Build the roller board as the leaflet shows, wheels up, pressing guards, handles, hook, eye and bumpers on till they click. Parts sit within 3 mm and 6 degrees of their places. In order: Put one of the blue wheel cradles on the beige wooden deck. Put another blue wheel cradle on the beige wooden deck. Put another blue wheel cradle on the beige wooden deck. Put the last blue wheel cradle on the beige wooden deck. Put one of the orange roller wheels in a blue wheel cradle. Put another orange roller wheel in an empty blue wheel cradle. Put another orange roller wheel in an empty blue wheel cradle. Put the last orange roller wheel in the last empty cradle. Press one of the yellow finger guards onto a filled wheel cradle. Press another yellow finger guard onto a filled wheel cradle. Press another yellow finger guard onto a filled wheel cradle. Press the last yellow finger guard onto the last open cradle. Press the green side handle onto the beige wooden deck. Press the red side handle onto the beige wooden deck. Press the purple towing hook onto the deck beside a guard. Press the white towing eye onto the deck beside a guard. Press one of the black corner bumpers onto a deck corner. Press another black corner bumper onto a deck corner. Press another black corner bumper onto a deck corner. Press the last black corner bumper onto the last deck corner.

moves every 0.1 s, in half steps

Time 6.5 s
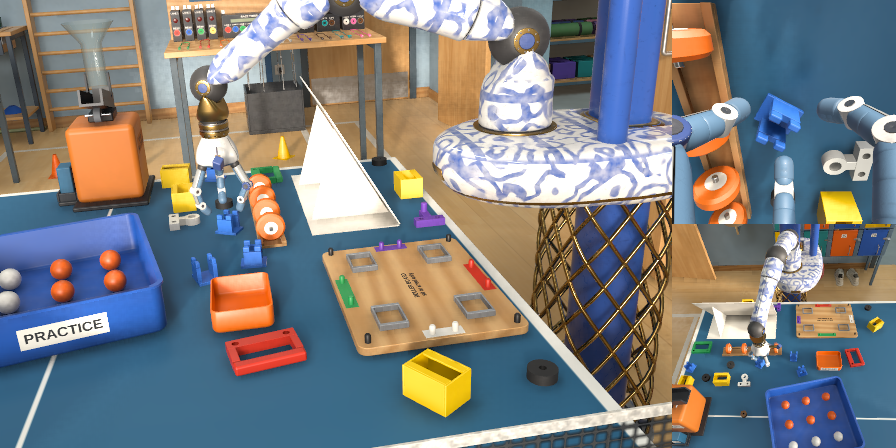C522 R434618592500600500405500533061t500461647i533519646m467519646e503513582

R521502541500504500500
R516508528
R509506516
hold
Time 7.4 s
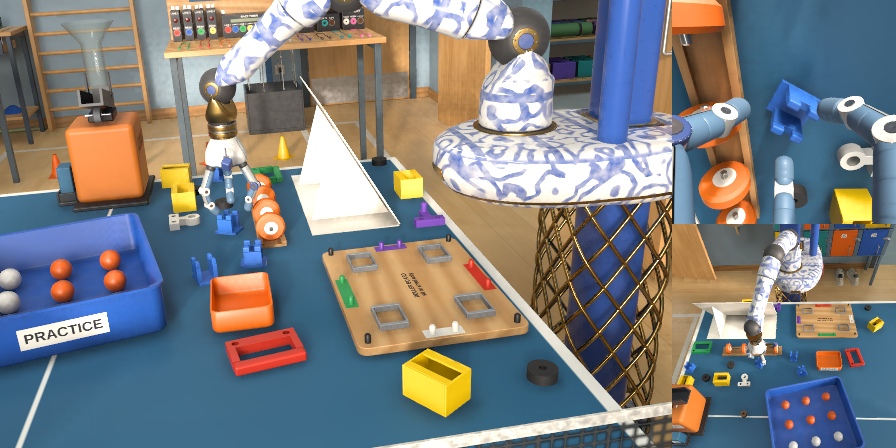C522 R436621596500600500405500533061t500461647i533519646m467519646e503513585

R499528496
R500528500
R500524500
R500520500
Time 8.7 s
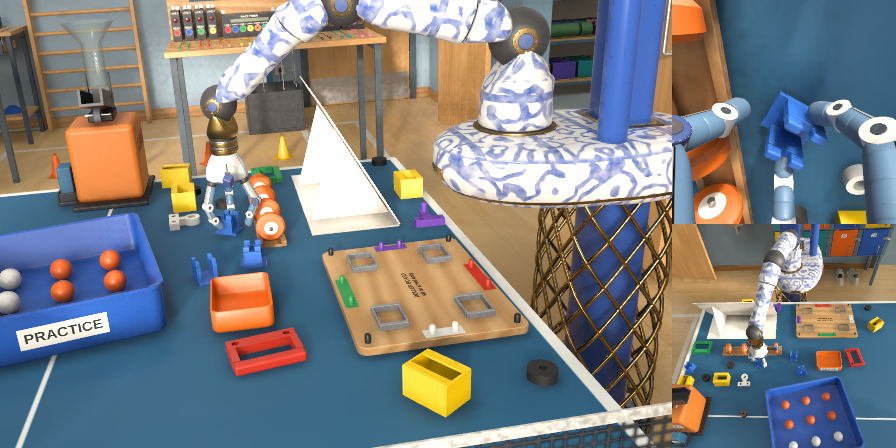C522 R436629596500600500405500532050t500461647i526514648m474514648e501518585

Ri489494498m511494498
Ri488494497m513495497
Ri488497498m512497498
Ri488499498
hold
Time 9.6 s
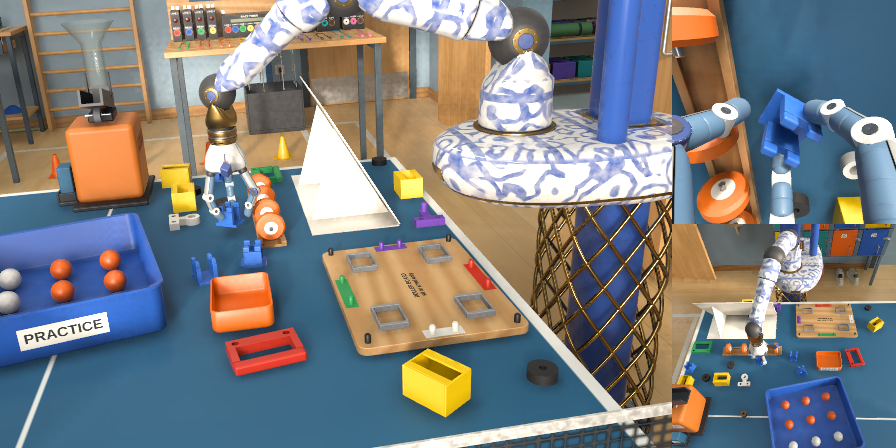C522 R437621595500600500407501536047t500461647i525511649m475511649e502514585

R520416455499524496500
R534440429498530494500
R544470412498532494500
R556490408498536494500
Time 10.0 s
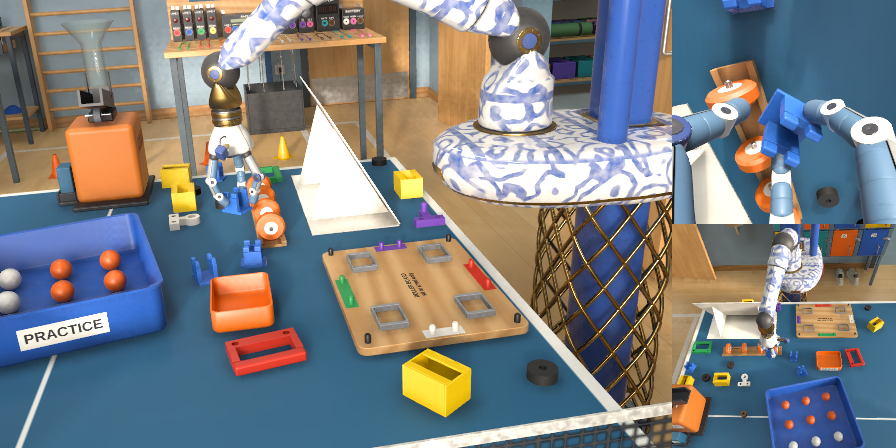C522 R445610579503600498417504556047t500461647i525511649m475511649e508501576

R567498413498538494500
R575504422500538493500
R579504431500536493500
R584504438500536493500
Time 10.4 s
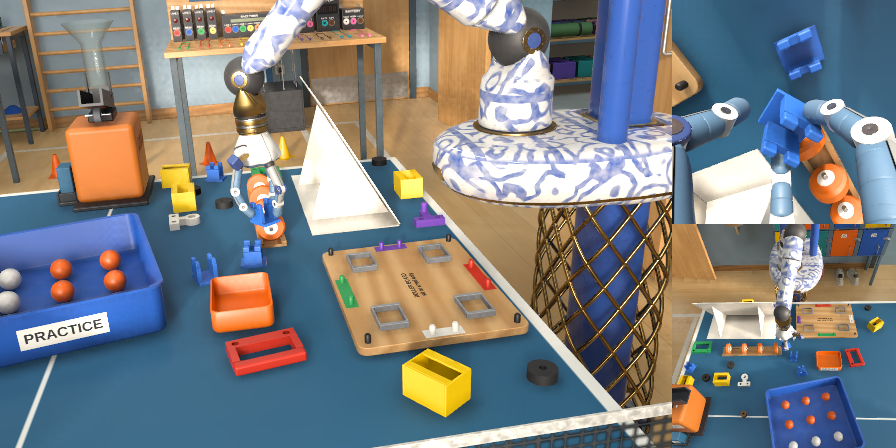C522 R461611563507600496436507577047t500461647i525511649m475511649e515493565

R588502440500538493500
R590502441500538493500
R594504443500538493500e541472457
R596504446500534493500
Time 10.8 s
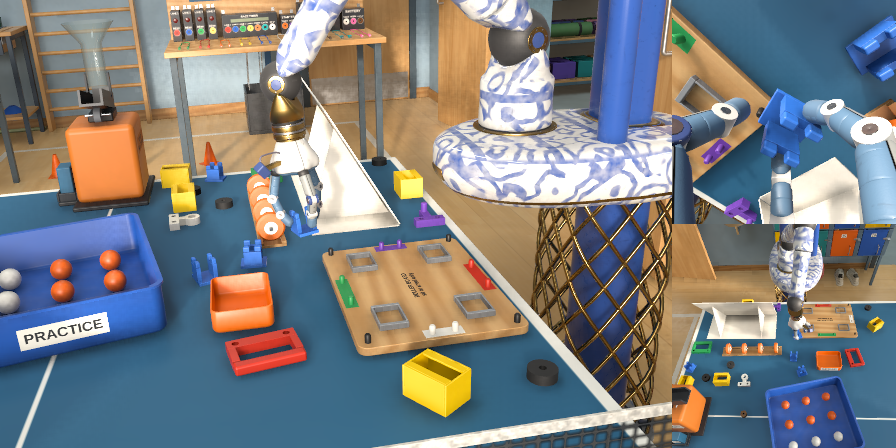C522 R481612551510599494461509591047t500461647i525511649m475511649e524486556

R598504445502532492500
R596506446502530492500
R592512447500526493500
R571518459499516496500
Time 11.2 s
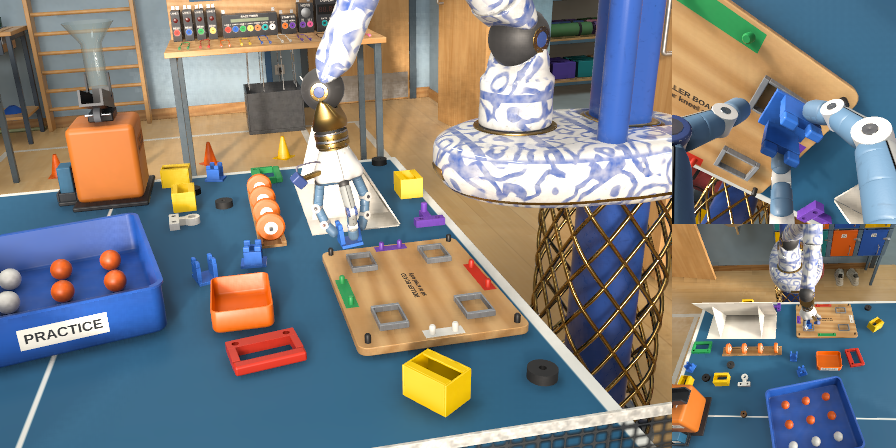C522 R501614540513599492480510598047t500461647i525511649m475511649e532481549

R547522473501508497500
R524516486
hold
hold
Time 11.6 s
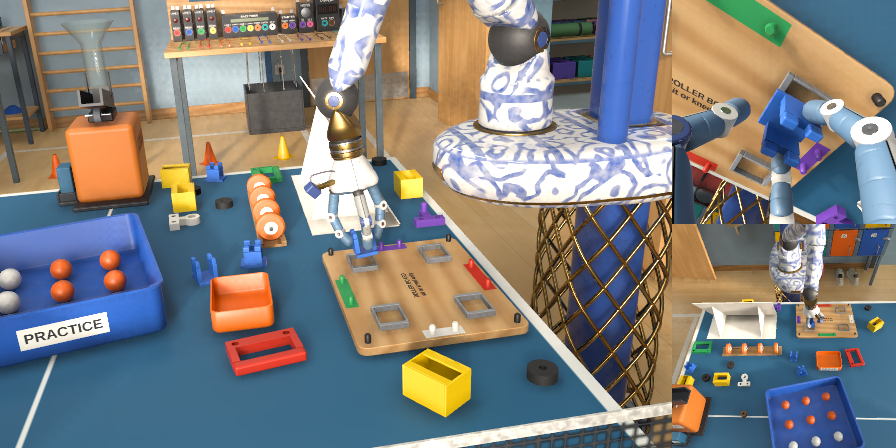C522 R506617537514599492483510598047t500461647i525511649m475511649e534482547

hold
R499510506497498499500
R498520511496498498500
R490522514
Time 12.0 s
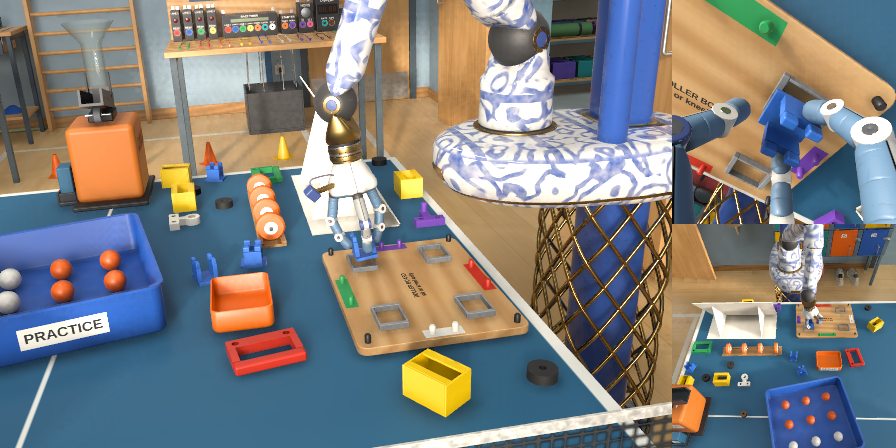C522 R506620539515598491482512598047t500461647i525511649m475511649e531483548

R485518513
R491514508502500506500
R501512502506500513500
R508514494511500519500
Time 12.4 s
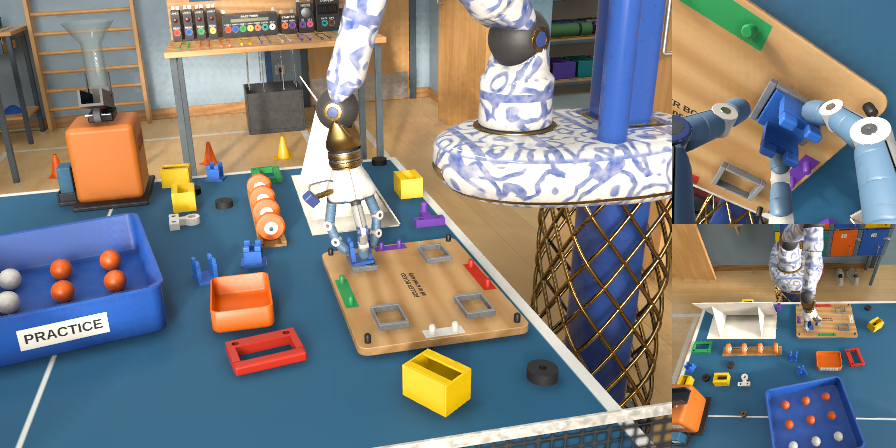C522 R504623540509599494482508598046t500461647i525511649m474511649e529485548

R510516493512500521500
R507510495507500514500
hold
hold
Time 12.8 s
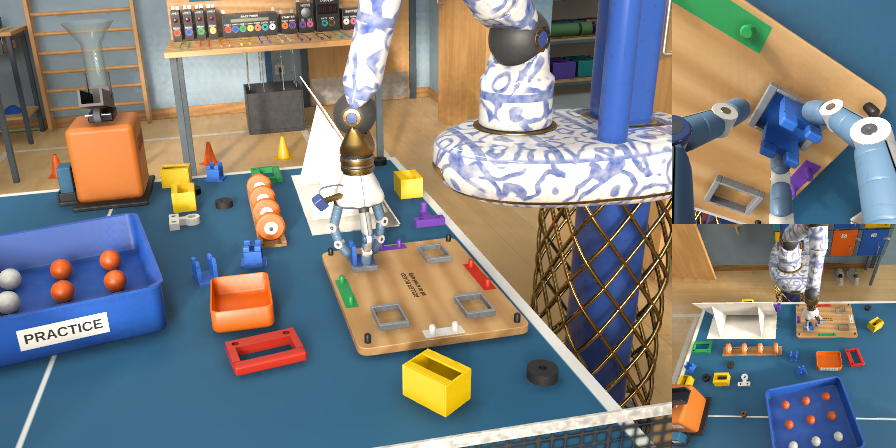C522 R505624539501600498481502598046t500461647i525511649m474511649e533485543

hold
Ri494499499m506499499
Ri499500500m500499500
Rt500499500i501501500m499501500
Rt500498500i501501500m499501500
Rt500497500i502501500m499502500
R500494500t500496500i502502499m498502499
